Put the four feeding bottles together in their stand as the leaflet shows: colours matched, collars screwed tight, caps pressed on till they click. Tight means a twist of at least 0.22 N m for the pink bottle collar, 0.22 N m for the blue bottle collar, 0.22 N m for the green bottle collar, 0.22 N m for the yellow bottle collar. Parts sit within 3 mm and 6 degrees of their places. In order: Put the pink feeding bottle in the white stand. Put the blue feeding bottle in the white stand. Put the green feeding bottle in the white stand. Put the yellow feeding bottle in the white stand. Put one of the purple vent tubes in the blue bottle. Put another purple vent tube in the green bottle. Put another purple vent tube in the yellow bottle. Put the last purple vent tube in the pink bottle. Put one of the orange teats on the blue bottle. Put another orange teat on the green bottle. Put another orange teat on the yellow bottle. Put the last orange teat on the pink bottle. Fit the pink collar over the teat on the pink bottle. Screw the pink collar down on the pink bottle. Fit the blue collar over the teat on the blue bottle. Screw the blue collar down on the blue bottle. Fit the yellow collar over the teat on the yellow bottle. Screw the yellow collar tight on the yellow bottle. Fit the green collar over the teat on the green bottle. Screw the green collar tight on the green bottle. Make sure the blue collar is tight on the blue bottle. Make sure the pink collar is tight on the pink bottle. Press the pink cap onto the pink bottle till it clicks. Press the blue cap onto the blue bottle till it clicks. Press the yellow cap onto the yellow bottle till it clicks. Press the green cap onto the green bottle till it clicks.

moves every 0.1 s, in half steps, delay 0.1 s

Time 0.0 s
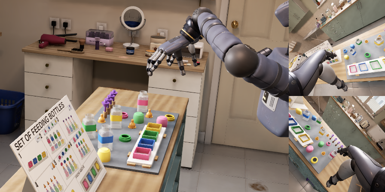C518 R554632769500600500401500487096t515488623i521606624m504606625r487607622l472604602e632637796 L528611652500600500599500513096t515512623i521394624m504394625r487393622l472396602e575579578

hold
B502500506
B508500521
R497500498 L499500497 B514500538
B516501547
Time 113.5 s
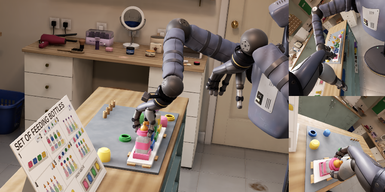C518 R513666646500600500449500586043t514517624i524575625m507575625r490543556l478542551e539586695 L572611589500600500536500407096t515512623i521394624m504394625r487393622l472396602e627607523

R502500501500558500500
R502500501500534500500t510521496m499489496
Rt513521496
hold
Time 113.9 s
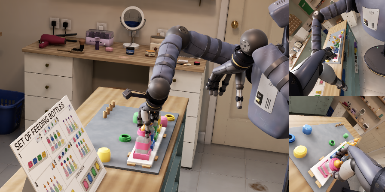C518 R513666646500600500484500599042t509518624i525574625m507576625r490543556l478542551e539589691 L572611589500600500536500407096t515512623i521394624m504394625r487393622l472396602e627607523

Rt514521496
hold
R500500500500492500500t515521496i497490499
R500500500500476500500
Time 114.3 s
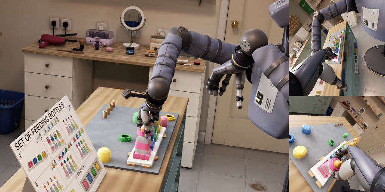C518 R513666646500600500480500598043t512517624i525574625m507575625r490543556l478542551e539589692 L572611589500600500536500407096t515512623i521394624m504394625r487393622l472396602e627607523

R500500500500468500500
R499500502500466500500t510519496i498490498m499490497
R499500502500474500500t502509499i499495499m500496499
R498500499500488500500t495500500i501500500m501502500
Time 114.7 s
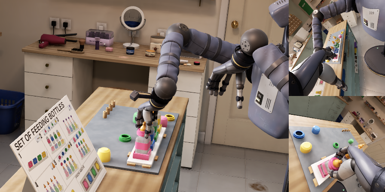C518 R513666646500600500457500590043t520517624i523575625m506574624r490543556l478542551e539586695 L572611589500600500536500407096t515512623i521394624m504394625r487393622l472396602e627607523

Rt494499500i501501500m501503500
R500498500
R502482501t499499500i500501500m500502500e506484499
R500460500t500496500i500504500m500504500
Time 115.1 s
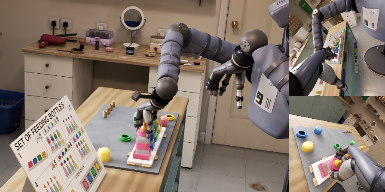C518 R513665646500600500456500590047t515515625i524577626m507577625r490543556l478542551e539585695 L572611589500600500536500407096t515512623i521394624m504394625r487393622l472396602e627607523

R481444500500488500500t500492500i499509500m500508501r500498503l500499504
R455436499500468500500t500494500r501497504l500499503
R432444498501448498500r500500505l501498506
R416456497500436500500i500501500m499501500r500499504l501500503e502482537
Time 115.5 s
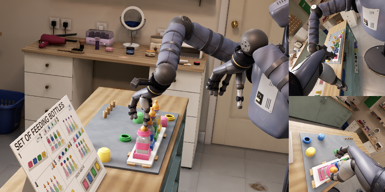C518 R504652646501600500437500578062t515508625i524585626m507585626r490541560l478540555e541579700 L572611589499600500536500407096t515512623i521394624m504394625r487393622l472396602e627607523

R410464499500430500500r500500502l500500503e500490543
R408466497500428500500r500500502l500500502e497500546
R408468497499426502500r500500502e493510548
R407468496499426502500r500500502e490516544
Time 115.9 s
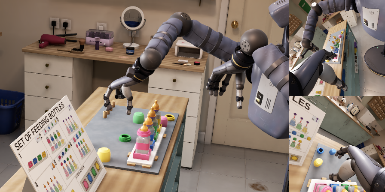C518 R484644645501600500406501534063t515508625i524586626m506585626r490541564l478540558e540579709 L572611589500600500536500407096t515512623i521394624m504394625r487393622l472396602e627607523

R407468496498428499500r500500502l501500501e488526533
R407466496498428499500r500500502e487534520
R416472497499434502500l500499501e486540507
R427480498498444503500e486540493
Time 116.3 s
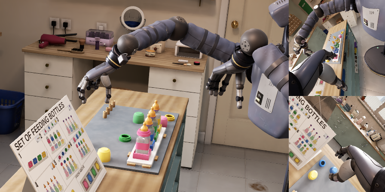C518 R464637645501600501402501481063t515508625i524586626m506585626r490541566l479539559e537586713 L572611589500600500536500407096t515512623i521394624m504394625r487393622l472396602e627607523

R449510498497460501500
R471546497499476502500
R487580498499490502500
R496598499
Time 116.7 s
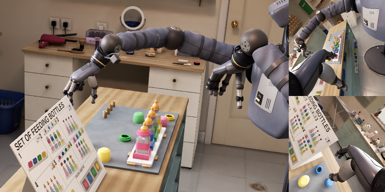C518 R456645644500600501408501461063t515508625i524586626m506585626r490541566l478539560e535595711 L572611589500600500536500407096t515512623i521394624m504394625r487393622l472396602e627607523

R500606500e492542505
R502606501e493542500
R502604501e493546496
R501604498e495550490
